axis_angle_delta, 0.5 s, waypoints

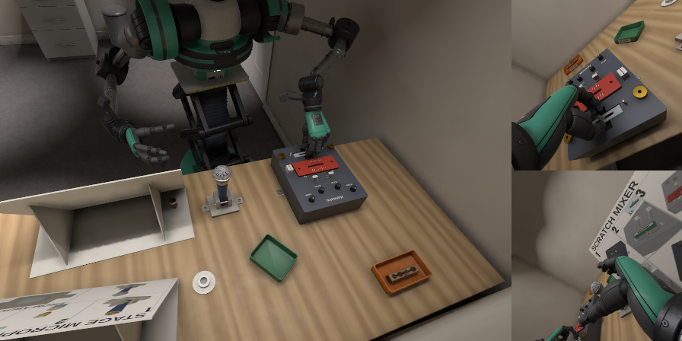R 393 -299 213, 45 88 16, 89 -46 0, 96, tips 15 -12 123, 21 106 124, 4 106 125, -13 107 122, -28 104 102. L 504 147 94, 1 -1 -100, -98 17 -1, 20, tips 15 -30 125, 24 -64 126, 6 -64 126, -10 -41 66, -22 -39 59. Base. Camera 978 -385 744, -54 37 -76, 48 87 8

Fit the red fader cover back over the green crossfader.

right position: 0.0 0.0 0.0
left position: -0.1 0.0 2.9; gripper: 2.0; thumb: 0.0 0.1 0.0; index: 0.0 0.0 0.0; middle: 0.0 0.0 0.0; ring: 0.0 0.0 0.0; little: 0.0 0.0 0.0
base: 0.0 0.0 0.0
